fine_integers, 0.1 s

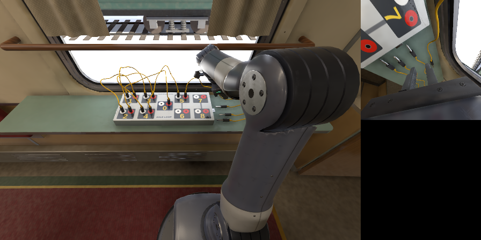R 536 -49 97, 24 -49 -84, 94 -10 32, 26. Base. Head 0 50. Camera 18 154 521, 65 0 -76, 0 -100 0
53639,-4890,9696,19894,16417,-1802,2553,0,0,0,2,8650

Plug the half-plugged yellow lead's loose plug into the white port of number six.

54249,-6270,9089,18220,17192,-2918,2553,2,16,0,-1,8650
